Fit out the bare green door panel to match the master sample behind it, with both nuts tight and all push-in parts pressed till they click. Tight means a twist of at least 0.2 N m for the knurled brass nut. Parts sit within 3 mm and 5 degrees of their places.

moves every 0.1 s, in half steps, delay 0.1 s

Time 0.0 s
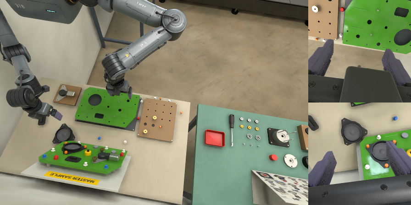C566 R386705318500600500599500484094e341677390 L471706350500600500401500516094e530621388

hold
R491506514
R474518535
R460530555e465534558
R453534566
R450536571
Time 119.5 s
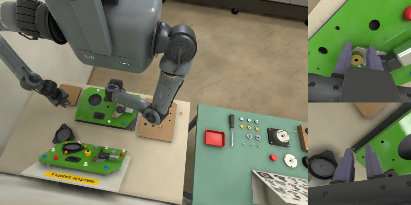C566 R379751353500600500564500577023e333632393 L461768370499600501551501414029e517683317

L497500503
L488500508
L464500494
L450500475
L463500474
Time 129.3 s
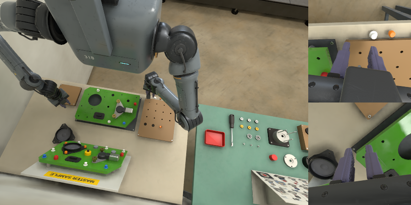C566 R379751353501600500564500577023e333632393 L515768383501600501594500466036e562677314

L538538506498472502500e542500542
L520542504500482502500e530502541
L506530501500490500500e518502528
Le508500512
hold
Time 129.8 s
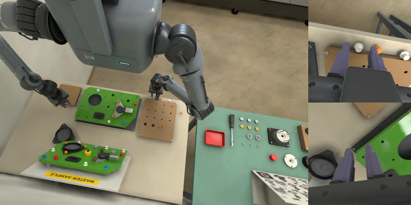C566 R379751353500600500564500577023e333632393 L522776384500600500599500484036e569677322

hold
L500506502
L500514502e505502515
L500520502e510502521
L502520500e508502520
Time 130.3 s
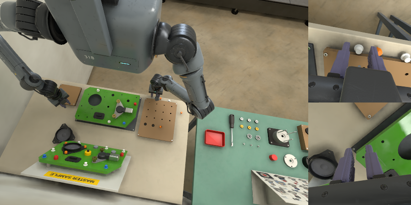C566 R379751353500600500564500577023e334632393 L522779384501600500599500484036e570678326

L500516500e507502516
L500510500e507502514
Le505500507
L500502498
hold
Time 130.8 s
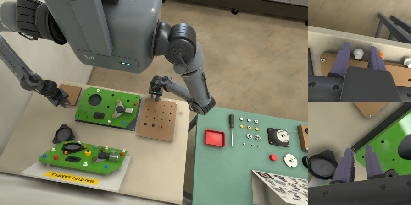C566 R379751353500600500564500577023e333632393 L522782384501600500599500484036e572678328

hold
L500500502500500500463
hold
hold
hold
hold
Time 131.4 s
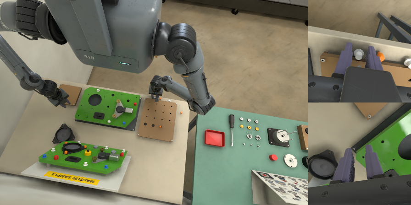C566 R379751353500600500564500577023e333632393 L522782384501600500599500484021e571678329

hold
L500494500
L496470499500494500500e519492508
L488448499500486500500e533488519
L467446501500476500500e519496527
